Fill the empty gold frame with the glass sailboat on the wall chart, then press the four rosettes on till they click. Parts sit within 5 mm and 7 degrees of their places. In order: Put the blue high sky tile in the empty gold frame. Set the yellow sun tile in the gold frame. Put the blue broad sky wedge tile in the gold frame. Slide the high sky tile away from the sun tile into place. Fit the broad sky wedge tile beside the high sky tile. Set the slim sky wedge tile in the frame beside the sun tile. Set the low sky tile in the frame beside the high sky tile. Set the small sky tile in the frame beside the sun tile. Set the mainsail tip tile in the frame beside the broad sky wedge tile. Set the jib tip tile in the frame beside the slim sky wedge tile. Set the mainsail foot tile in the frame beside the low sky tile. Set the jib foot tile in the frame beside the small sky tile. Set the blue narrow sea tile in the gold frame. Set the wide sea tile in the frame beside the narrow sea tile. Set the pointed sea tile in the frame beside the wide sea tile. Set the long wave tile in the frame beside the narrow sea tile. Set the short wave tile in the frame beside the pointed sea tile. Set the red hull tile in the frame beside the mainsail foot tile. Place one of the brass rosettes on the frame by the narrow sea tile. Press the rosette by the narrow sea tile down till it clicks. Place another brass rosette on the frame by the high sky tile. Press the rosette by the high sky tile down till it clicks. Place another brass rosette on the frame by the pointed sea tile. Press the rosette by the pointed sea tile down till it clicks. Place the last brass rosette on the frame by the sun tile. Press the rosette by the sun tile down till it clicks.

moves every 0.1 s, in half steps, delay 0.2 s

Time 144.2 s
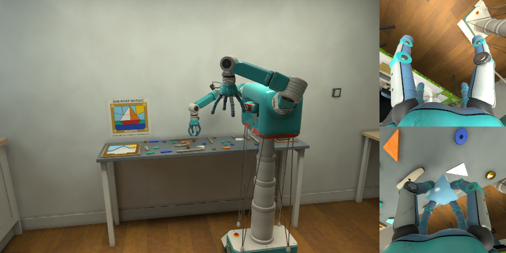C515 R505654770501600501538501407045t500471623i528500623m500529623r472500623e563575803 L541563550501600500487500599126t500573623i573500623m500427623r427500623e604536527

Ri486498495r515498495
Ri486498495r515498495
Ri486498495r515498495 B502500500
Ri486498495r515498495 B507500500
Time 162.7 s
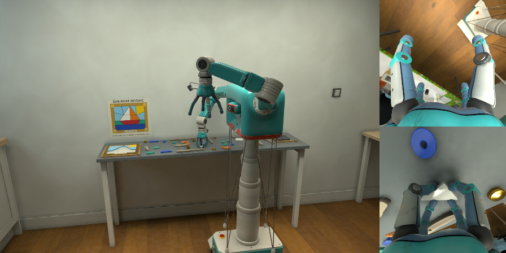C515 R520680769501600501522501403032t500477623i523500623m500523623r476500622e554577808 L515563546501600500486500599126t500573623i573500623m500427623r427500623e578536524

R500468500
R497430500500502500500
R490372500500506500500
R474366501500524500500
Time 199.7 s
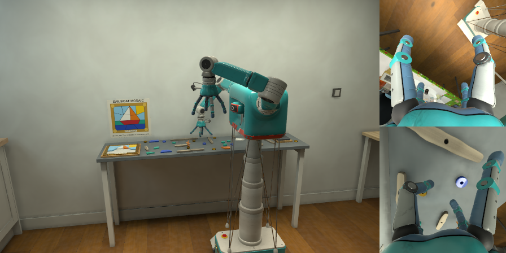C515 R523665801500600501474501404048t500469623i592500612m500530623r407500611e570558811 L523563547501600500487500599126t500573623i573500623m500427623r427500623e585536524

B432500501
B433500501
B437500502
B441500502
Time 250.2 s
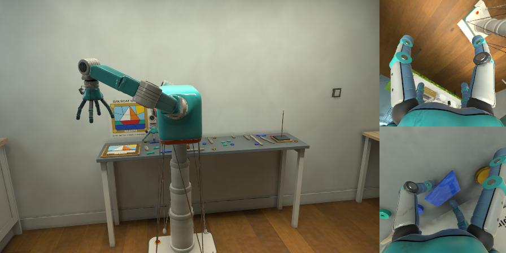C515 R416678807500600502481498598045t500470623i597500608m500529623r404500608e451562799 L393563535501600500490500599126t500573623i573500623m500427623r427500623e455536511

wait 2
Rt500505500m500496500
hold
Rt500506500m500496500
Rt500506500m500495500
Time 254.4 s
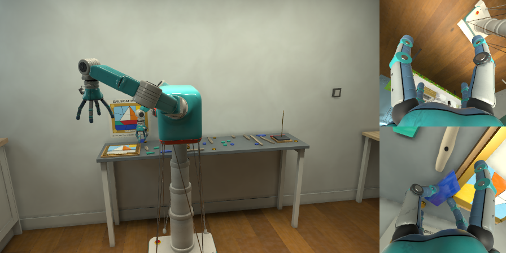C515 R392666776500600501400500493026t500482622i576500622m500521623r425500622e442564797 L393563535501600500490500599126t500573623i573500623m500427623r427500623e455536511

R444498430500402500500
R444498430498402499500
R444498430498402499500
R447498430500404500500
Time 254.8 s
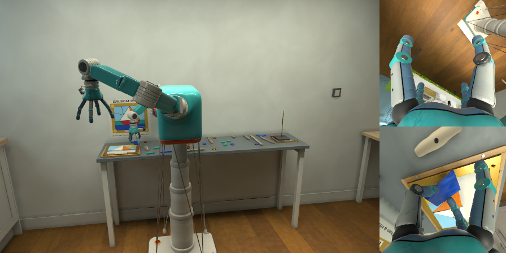C515 R382666763500600501423501436026t500482622i576500622m500521623r425500622e435570794 L393563535501600500490500599126t500573623i573500623m500427623r427500623e455536511

R447498433500406500500
R453498439500414500500
R465498456500436500500
R478498472500460500500
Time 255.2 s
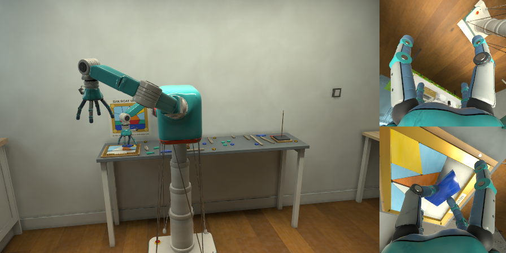C515 R369666747500600501490501400026t500482622i576500622m500521623r425500622e420579785 L393563535501600500490500599126t500573623i573500623m500427623r427500623e455536511

R490496486500480500500
hold
hold
R502498501
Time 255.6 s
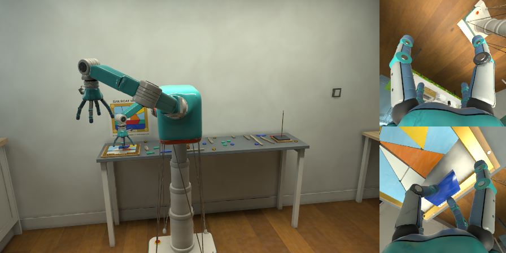C515 R366666743500600501509501400026t500482622i576500622m500521623r425500622e417581783 L393563535501600500490500599126t500573623i573500623m500427623r427500623e455536511

hold
hold
B505500501
B517500504
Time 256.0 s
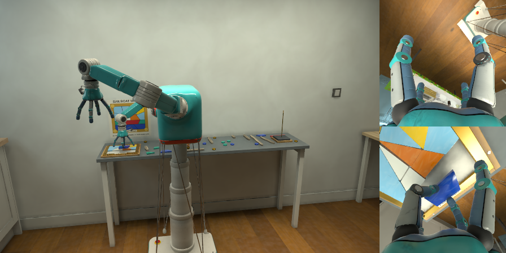C515 R366666744500600501509501400026t500482622i576500622m500521623r425500622e417581783 L393563535501600500490500599126t500573623i573500623m500427623r427500623e455536511

B531500507
B541501511
B542501513
B534501510
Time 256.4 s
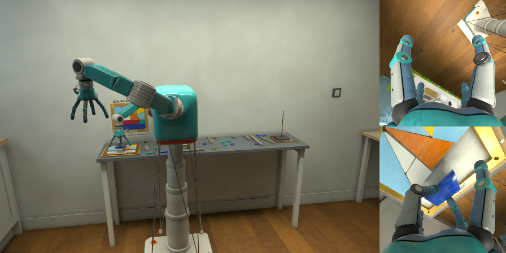C515 R356666742500600501509501400026t500482622i576500622m500521623r425500622e410581782 L385563534501600500490500599126t500573623i573500623m500427623r427500623e448536510

B520501504
hold
hold
hold
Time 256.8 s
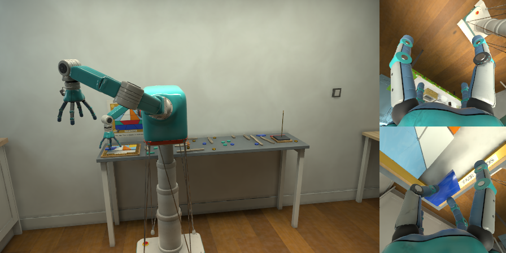C515 R341666738500600501512501401026t500482622i576500622m500521623r425500622e392581779 L376563531501600500487500599126t500573623i573500623m500427623r427500623e439536508

hold
hold
hold
hold
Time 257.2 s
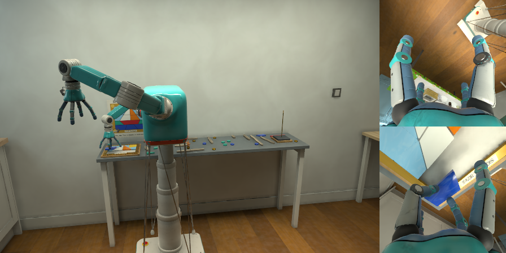C515 R341666738500600501512501401026t500482622i576500622m500521623r425500622e392581779 L375564531501600500487500599126t500573623i573500623m500427623r427500623e439536508

hold
hold
B500500500
hold
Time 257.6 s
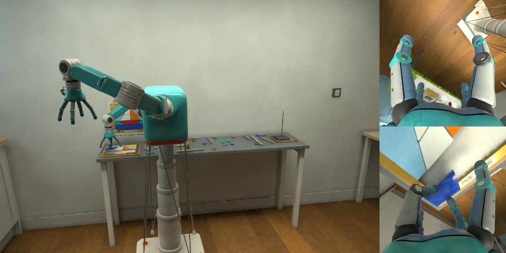C515 R342666738500600501512501401026t500482622i576500622m500521623r425500622e392581779 L375563531501600500487500599126t500573623i573500623m500427623r427500623e438536508

hold
hold
R506508499
R510520500500498500500
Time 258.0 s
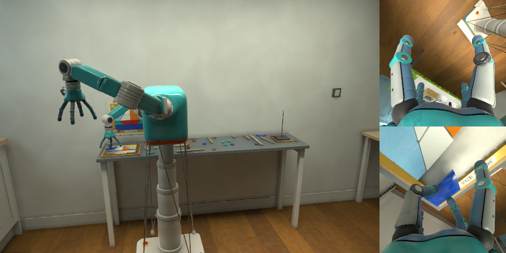C515 R342666738500600501512501401026t500482622i576500622m500521623r425500622e392581779 L375563531501600500487500599126t500573623i573500623m500427623r427500623e438536508

R510526500
R507522500
R504512501
hold
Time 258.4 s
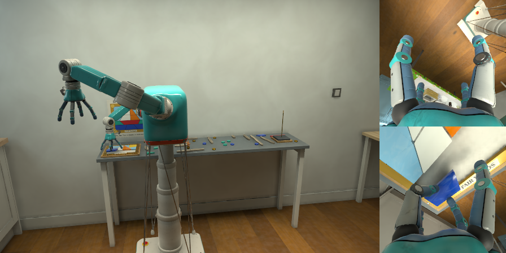C515 R343671738500600501513501401026t500482622i576500622m500521623r425500622e392583778 L375563531501600500487500599126t500573623i573500623m500427623r427500623e438536508

hold
hold
hold
R500498500
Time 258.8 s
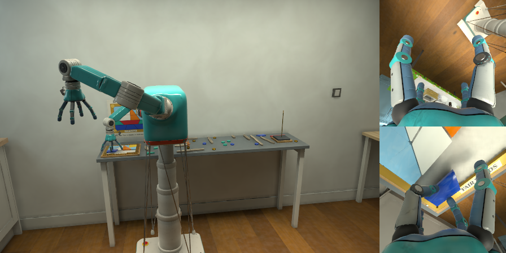C515 R343672738500600501513501401026t500482622i576500622m500521623r425500622e392584778 L375563531501600500487500599126t500573623i573500623m500427623r427500623e438536508

R497500500
R498504499
R500506500
R502508501
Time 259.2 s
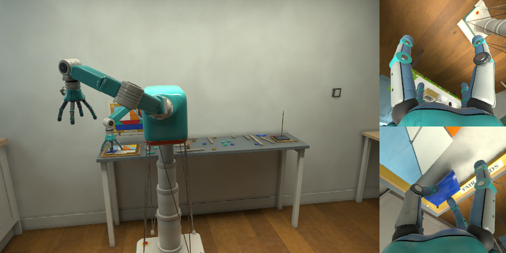C515 R343672738500600501513501401026t500482622i576500622m500521623r425500622e392584778 L375563531501600500487500599126t500573623i573500623m500427623r427500623e438536508

R502506501
R500504497
R497502493
hold
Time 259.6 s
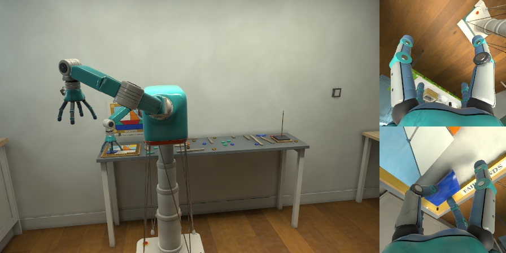C515 R343675738500600501513501401026t500482622i576500622m500521623r425500622e392586777 L375563531501600500487500599126t500573623i573500623m500427623r427500623e438536508

hold
hold
hold
hold
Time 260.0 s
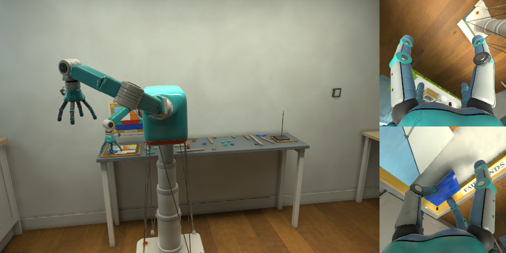C515 R342675737500600501513501401026t500482622i576500622m500521623r425500622e391586777 L375563531501600500487500599126t500573623i573500623m500427623r427500623e438536508

Rt500508496i501500499m500487494r498500499
Rt500501499i509500495m500495498r492500496
Rt500493501i514500492m500504500r484500491
Rt500490501i515500491m500508501
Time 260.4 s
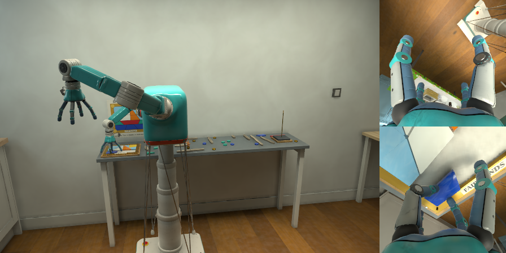C515 R342675737500600501513501401026t500481622i578500621m500521622r423500621e391586777 L375563531501600500487500599126t500573623i573500623m500427623r427500623e438536508

Rt500491501i512500492r489500493
Ri508500494r492500494
Rt500499500
Ri503500497m500501500r497500497
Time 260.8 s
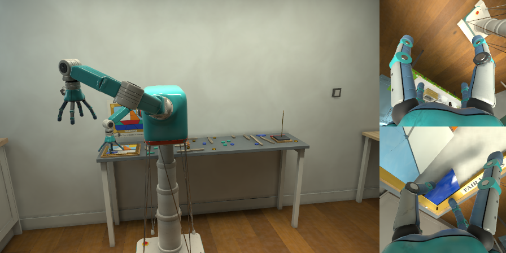C515 R342675737500600501513501401041t500472623i593500612m500527623r408500612e391586777 L375563531501600500487500599126t500573623i573500623m500427623r427500623e438536508

hold
hold
hold
hold
